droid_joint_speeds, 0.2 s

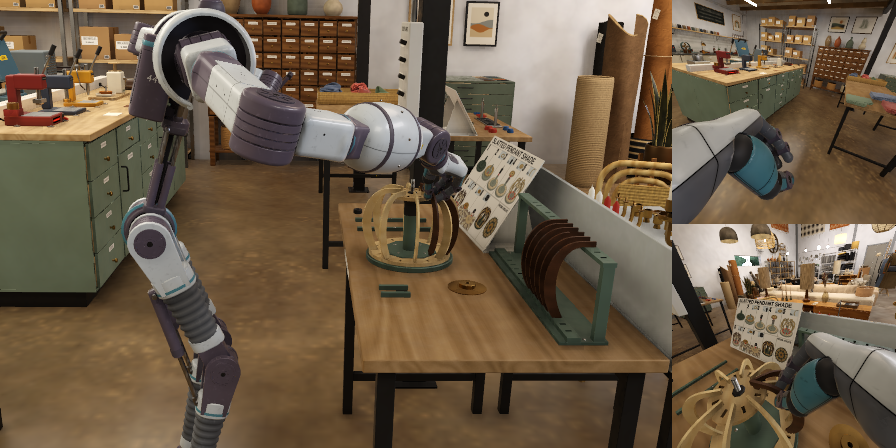R joints 29 81 -27 117 93 -33 26, 581 -323 1028, -4 58 -81, 99 12 4, 0, tips 22 45 154, 30 66 154, 6 66 153. L joints 95 107 -100 130 28 -91 162, 403 721 1061, 52 33 -79, 47 -88 -5, 14, tips 22 -41 153, 34 -75 155, 9 -75 154. Torso joints 531. Base. Camera -136 -1840 1437, 28 92 -29, 96 -28 2

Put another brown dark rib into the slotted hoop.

[-0.01, -0.01, 0.00, -0.02, 0.03, -0.01, -0.06, 1.00, 0.000, 0.000, 0.000, 0.000, 0.000, 0.000, 0.000, 0.000, 0.000, 0.00, 0.00, 0.00, 0.00, 0.00, 0.00, 0.00, 0.89, 0.000, 0.000, 0.000, 0.000, 0.000, 0.000, 0.000, 0.000, 0.000, 0.000, 0.000, 0.000, 0.00]
